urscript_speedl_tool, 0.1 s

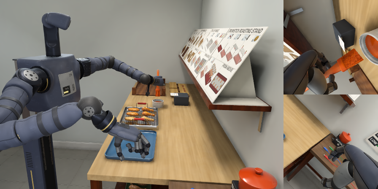R -28 404 670, 14 99 2, 98 -14 14, 54, tips 15 12 124, 23 81 125, 6 82 126, -10 40 66, -22 39 60. L 128 405 1694, -1 34 94, -100 0 -1, 7, tips 18 -31 106, 18 -62 107, 6 -45 63, -10 -43 56, -22 -42 51. Base. Camera 1471, 0 28 96, 100 -1 0

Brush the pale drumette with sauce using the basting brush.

speedl(in_tool([0.000, 0.000, 0.000, 0.00, 0.00, 0.00]), a=5) # right
rq_move(111) # right
set_thumb([0.000, 0.000, 0.000]) # right
set_index([0.000, 0.000, 0.000]) # right
set_middle([0.000, 0.000, 0.000]) # right
set_ring([0.000, 0.000, 0.000]) # right
set_little([0.000, 0.000, 0.000]) # right
speedl(in_tool([0.113, 0.076, -0.195, 0.83, 0.49, 0.35]), a=5) # left
rq_move(255) # left
set_thumb([0.000, 0.000, 0.000]) # left
set_index([0.000, 0.000, 0.000]) # left
set_middle([0.000, 0.000, 0.000]) # left
set_ring([0.000, 0.000, 0.000]) # left
set_little([0.000, 0.000, 0.000]) # left
set_base([0.000, 0.000, 0.00])
